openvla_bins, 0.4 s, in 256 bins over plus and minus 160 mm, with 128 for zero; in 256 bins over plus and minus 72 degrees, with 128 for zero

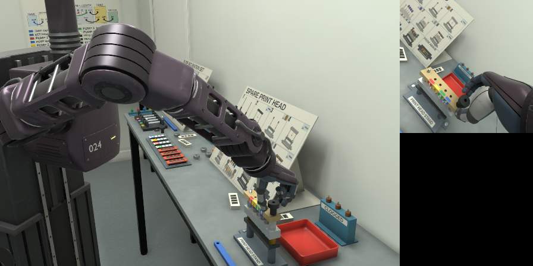R 153 146 805, 2 92 39, 87 -21 45, 33, tips 12 16 104, 20 62 105, 5 62 105, -8 34 53, -18 33 48. Base. Camera 559, -3 -94 -33

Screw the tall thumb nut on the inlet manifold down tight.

128 128 128 128 122 126 102 128 128 128 129 127 128 128 128 128 128 128 129 129 128 130 128 128 128
